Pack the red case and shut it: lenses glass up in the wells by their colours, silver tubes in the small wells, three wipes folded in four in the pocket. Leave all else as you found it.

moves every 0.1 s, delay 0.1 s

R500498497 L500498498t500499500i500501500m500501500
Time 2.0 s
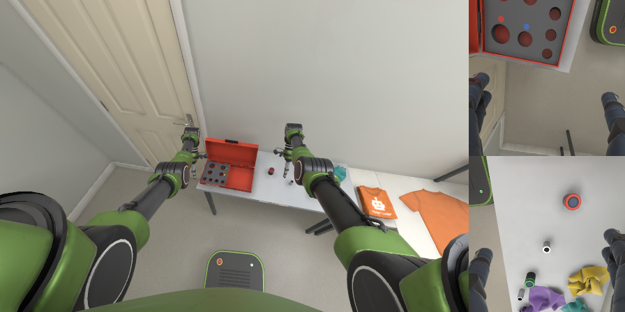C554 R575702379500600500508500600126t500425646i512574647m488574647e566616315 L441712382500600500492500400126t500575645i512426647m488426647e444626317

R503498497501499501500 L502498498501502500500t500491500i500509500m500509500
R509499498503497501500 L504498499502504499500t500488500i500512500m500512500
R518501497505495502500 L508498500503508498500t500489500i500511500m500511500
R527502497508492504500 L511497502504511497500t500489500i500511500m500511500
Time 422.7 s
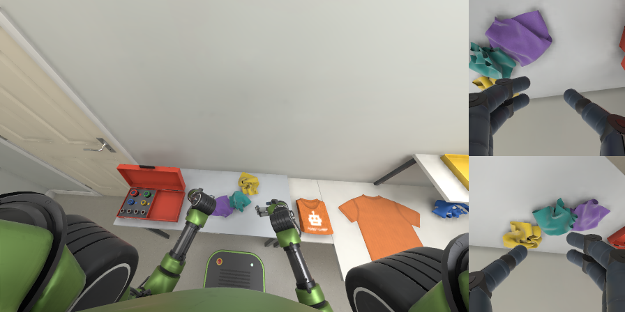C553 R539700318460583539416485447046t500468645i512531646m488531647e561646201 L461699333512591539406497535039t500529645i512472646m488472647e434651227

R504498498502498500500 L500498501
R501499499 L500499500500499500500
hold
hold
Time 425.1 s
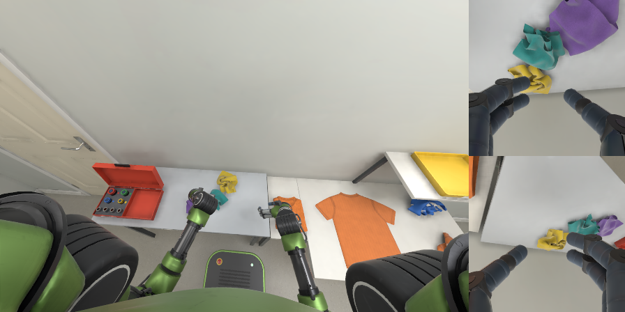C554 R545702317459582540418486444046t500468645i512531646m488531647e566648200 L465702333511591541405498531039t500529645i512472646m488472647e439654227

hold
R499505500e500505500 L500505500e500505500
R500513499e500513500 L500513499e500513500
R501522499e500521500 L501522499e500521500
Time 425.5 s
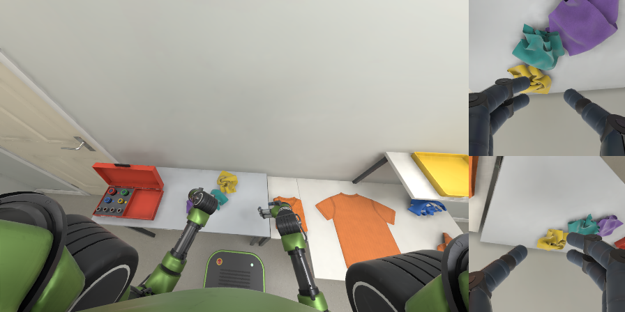C554 R545703317459582540418486444046t500468645i512531646m488531647e567650200 L465703333511591541405498531039t500529645i512472646m488472647e440655227

R501528499e500525500 L500528499e500525500
R500530500e500526500 L500529500e500526500
R500527500e500526500 L499527500e500525500
R500520500e500525500 L500520500e500525500
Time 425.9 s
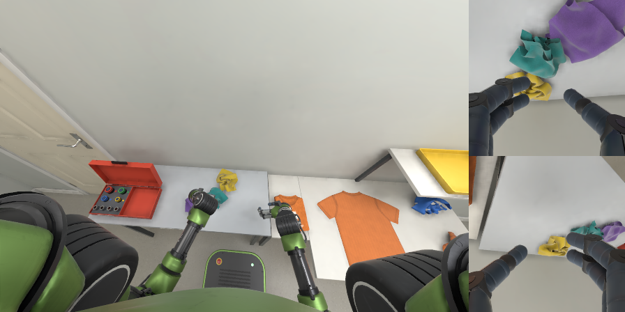C554 R541706315459582540419486444046t500468645i512531646m488531647e563652198 L461706330511591541405498530039t500529645i512472646m488472647e436658224

Re500517500 L500511499e500517500
R500504499
hold
hold
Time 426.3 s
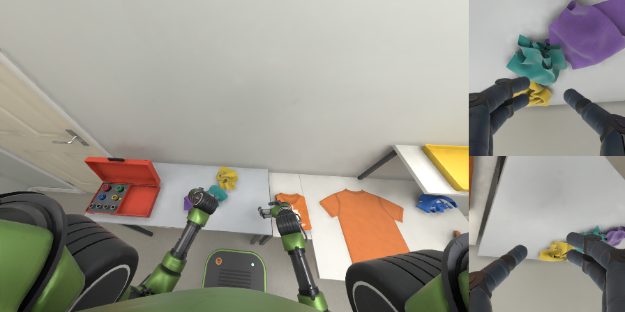C554 R540699315459582540418486445046t500468645i512531646m488531647e559646197 L460699332512591541405498532039t500529645i512472646m488472647e433652226

hold
hold
L505501504499498500500
L510502508497496500500
L518504513495493499500
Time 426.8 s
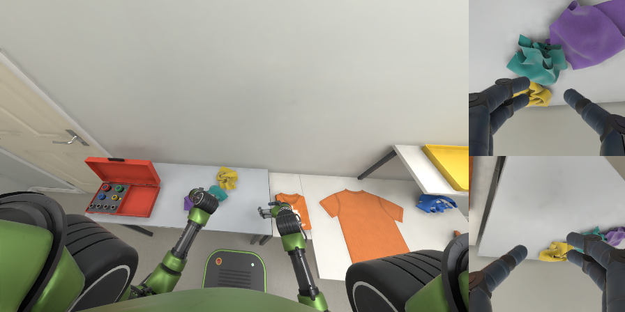C554 R539700315459582540418486445046t500468645i512531646m488531647e559646198 L462700333511591540405498530039t500529645i512472646m488472647e434653228

L524505517494491499500
L530506521492488498500
L533506523491487498500
L534507524491486498500
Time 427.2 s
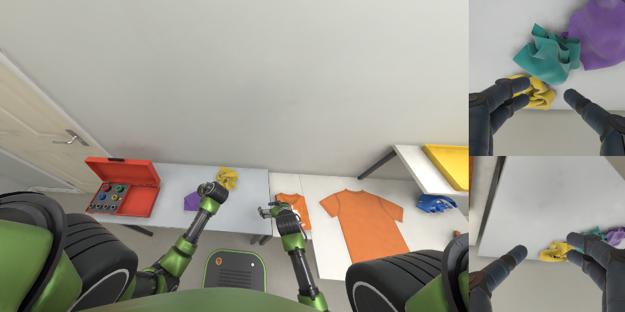C554 R540700315459582540418486445046t500468645i512531646m488531647e559646198 L471702339508594533401502517039t500529645i512472646m488472647e441655244

L535507524491486499500
L534507524490486499500
L534507523490486498500
L533508523490486498500
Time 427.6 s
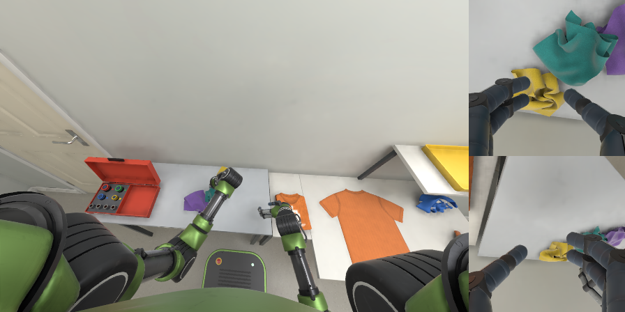C554 R539700315459582540418486445046t500468645i512531646m488531647e559646197 L484705348504597522400504499039t500529645i512472646m488472647e453654263

L532510522491486498500
L529515520492487498500
L526521517493488499500
R499499499 L521524512495490499500
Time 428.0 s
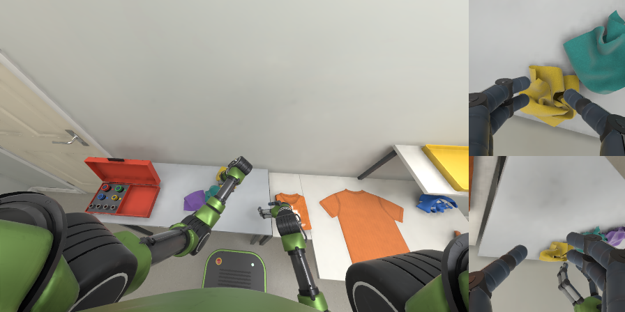C554 R538697314459582540417486445046t500468645i512531646m488531647e557643196 L492707354503599514401505484039t500529645i512472646m488472647e459647275

L516524509496492499500
L511520505497494499500
L507514503498495499500
hold
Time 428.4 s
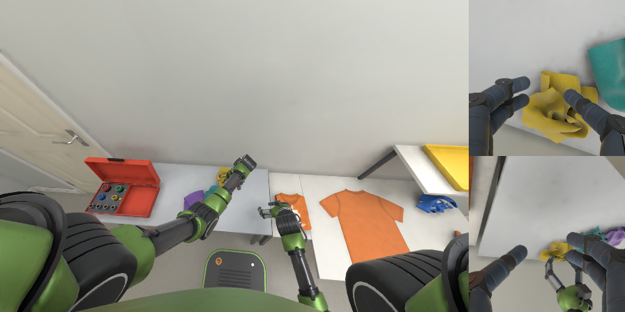C554 R537697314459582540417486445046t500468645i512531646m488531647e557643196 L498716357502600508404504473039t500529645i512472646m488472647e467640287

L501502499500499500500
hold
hold
hold
